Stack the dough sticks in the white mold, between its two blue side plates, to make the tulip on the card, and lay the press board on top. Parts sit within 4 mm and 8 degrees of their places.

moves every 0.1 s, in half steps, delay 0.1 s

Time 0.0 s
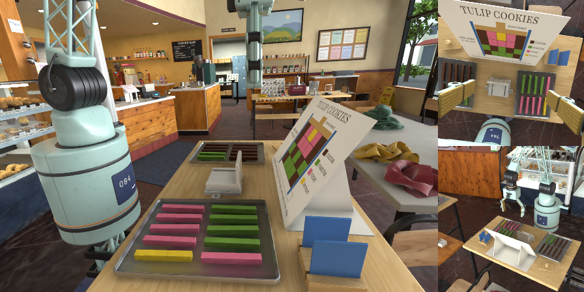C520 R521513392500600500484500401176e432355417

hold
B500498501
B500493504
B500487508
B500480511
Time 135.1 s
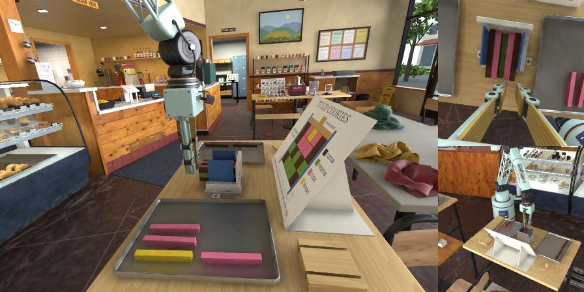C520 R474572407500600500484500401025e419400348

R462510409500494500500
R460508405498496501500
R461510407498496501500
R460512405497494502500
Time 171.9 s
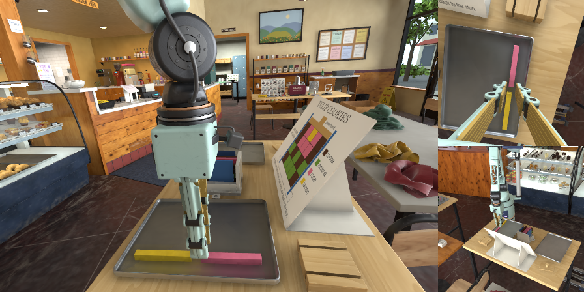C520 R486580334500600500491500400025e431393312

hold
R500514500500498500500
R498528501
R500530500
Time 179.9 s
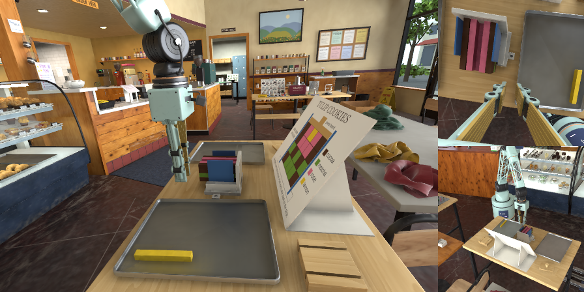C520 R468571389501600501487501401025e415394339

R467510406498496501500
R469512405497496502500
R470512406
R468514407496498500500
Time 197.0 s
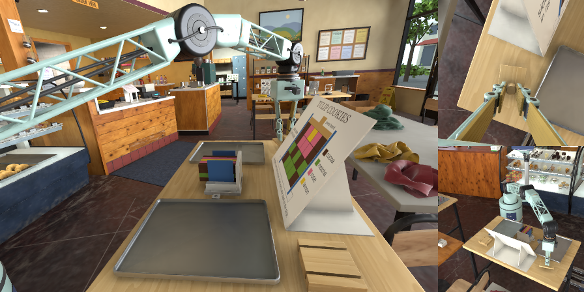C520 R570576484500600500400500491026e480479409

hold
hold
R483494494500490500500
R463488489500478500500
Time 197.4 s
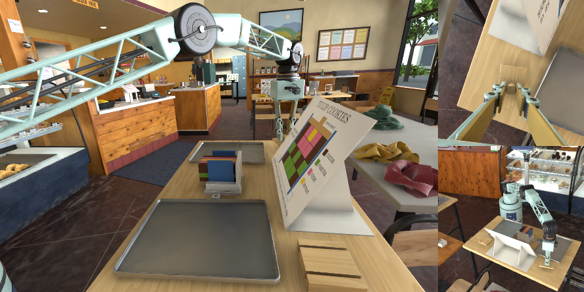C520 R570576484500600500400500490026e480479409

R449480484499472498500
R441480479500468500500
R437478477498466501500
R438476479499464503500
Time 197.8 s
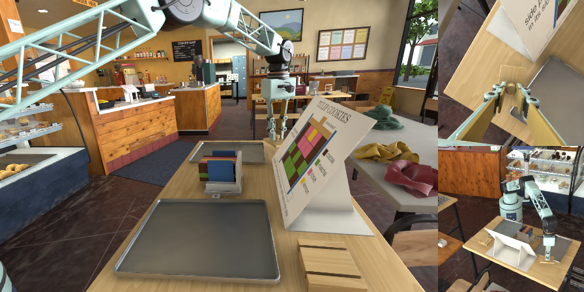C520 R559573480501600501405501468026e472461406

R438478481498464504500
R439480480498466504500
R438480481499466503500
R438480479498464501500
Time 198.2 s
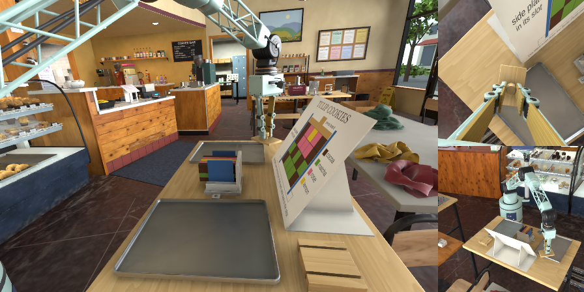C520 R545568475501600501417501444026e463444402

R437478477497464502500
R438478474498466504500
R437480468498466504500
R434478460498466504500
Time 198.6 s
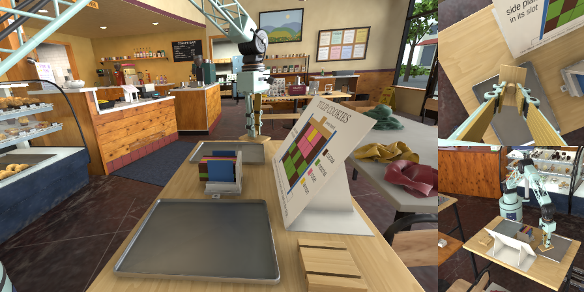C520 R532564470501600501435502424026e454431397

R430476449498466504500
R430476437498466504500
R429476428498468504500
R433476423498470504500
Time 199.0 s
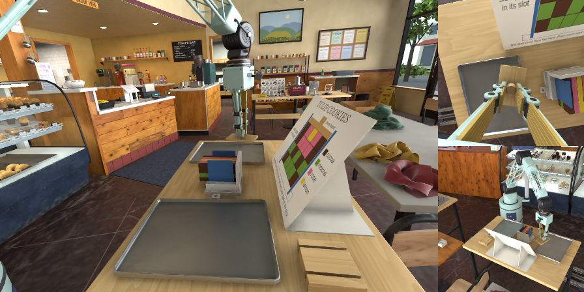C520 R519560460502600501455502411026e443417389

R434476421498472504500
R437478419496474505500
R444482414495478503500
R453486409495482503500
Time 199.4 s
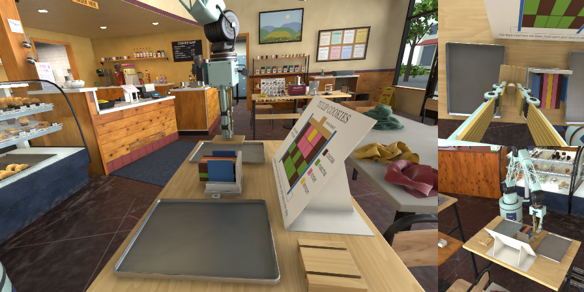C520 R504556442502600502475502403026e432403376

R464490405496490505500
R476494405498496504500
R485500416
R490502432
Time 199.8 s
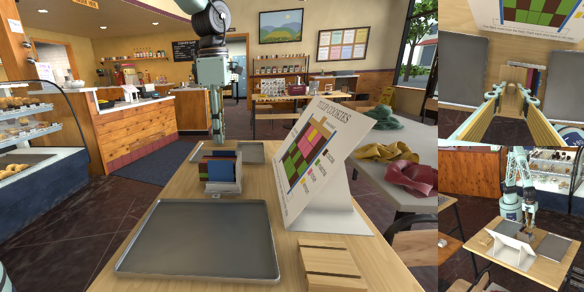C520 R496554420501600502484502401026e425394363

R496508458
R499514479
R503512493496500500500
hold
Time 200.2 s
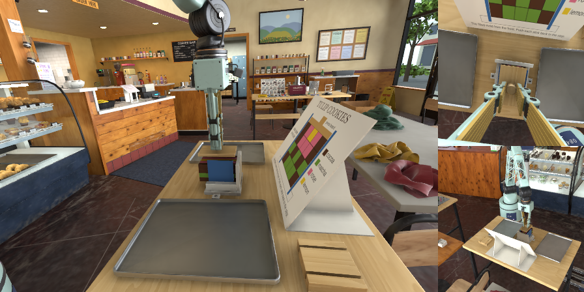C520 R495556412500600501484501401026e424392358

hold
hold
R498506501
R498512501
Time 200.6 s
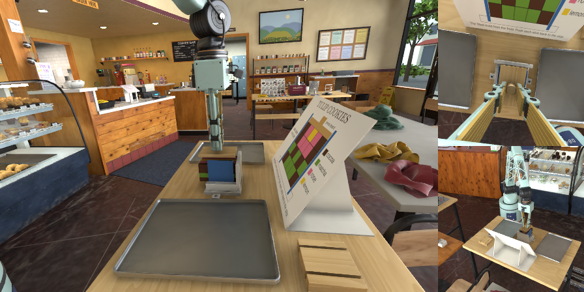C520 R495556412500600500484500401026e424393359

R499516503
R501516502
R500518500
R500518500
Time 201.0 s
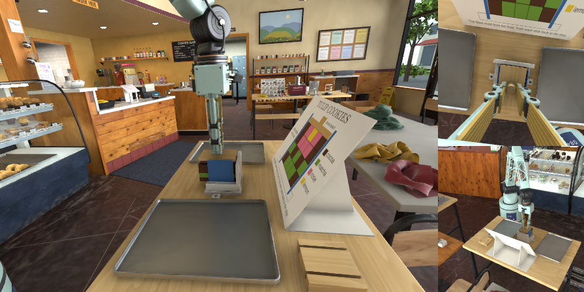C520 R495559412500600500484500401026e426394360

R500514500
R500508500
R500504500
hold
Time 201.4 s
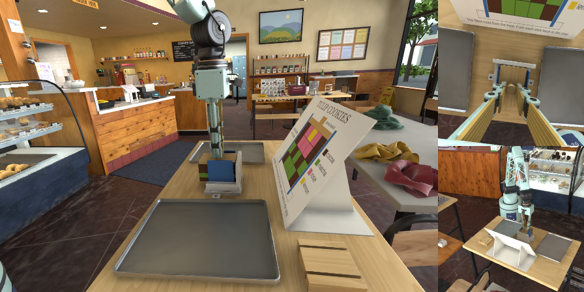C520 R495562412500600500484500401026e427395361

hold
R500502500500500500512
hold
hold
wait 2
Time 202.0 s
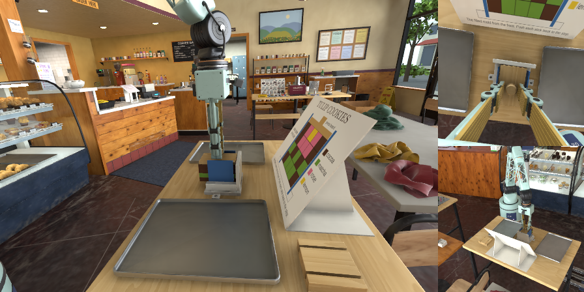C520 R495562412500600500484500401037e427395362

hold
R500488500
R500466500
R493444500500500500540
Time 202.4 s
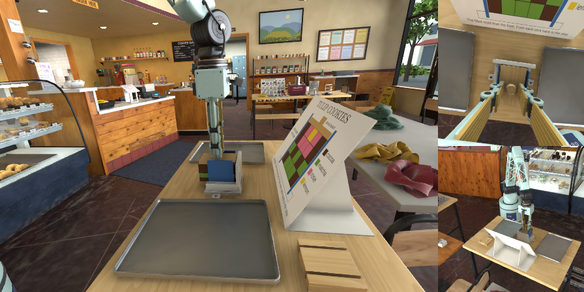C520 R495560412500600500484500401038e427395361

R483430503500500500540
R468426505500500500540
R451430508500500500540
R442438509499498503540
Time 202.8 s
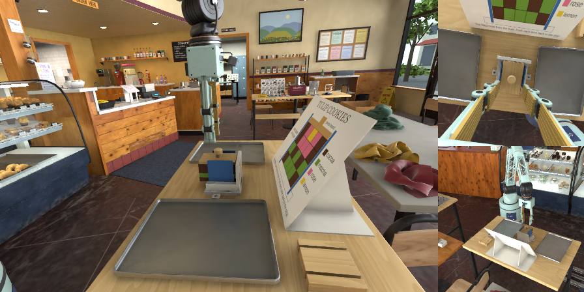C520 R490546413501600500484501401071e418389356

R447444508499498503540
R458456508499500503540
R470468504499500503540
R483484503499500503540
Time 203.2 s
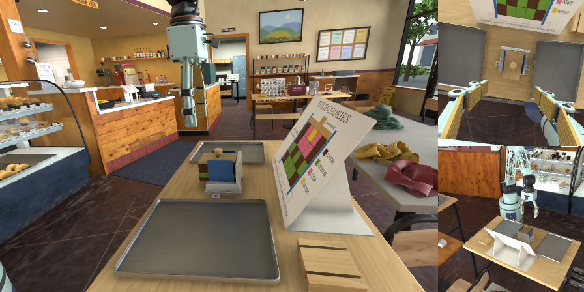C520 R479534414502600500485501401129e406383350

R494494501499500503540
hold
R500502500499500503500
hold
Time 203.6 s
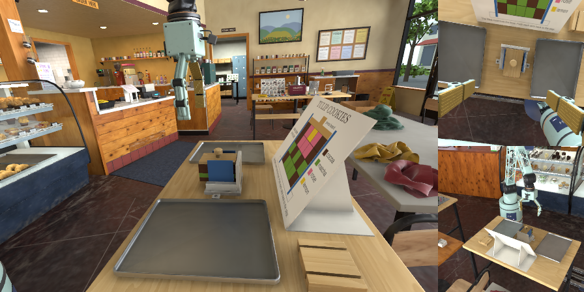C520 R478533414501600500485500401176e404383349

R500500500
hold
hold
hold
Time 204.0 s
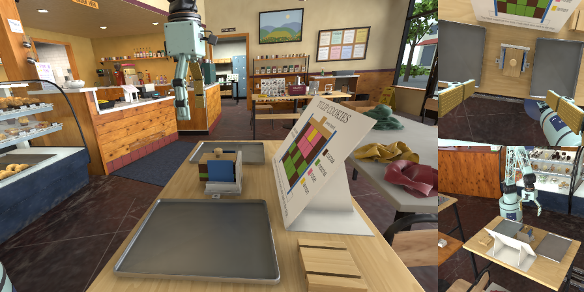C520 R478533414500600500485500401176e404383350

hold
hold
hold
hold
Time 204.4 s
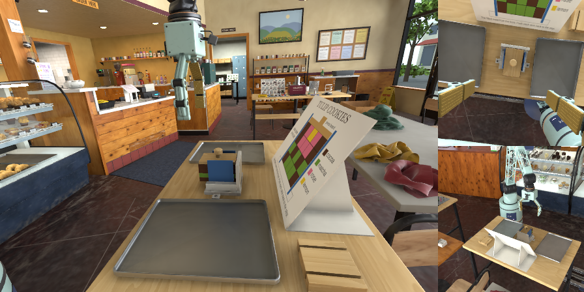C520 R478533414500600500485500401176e404383350

done
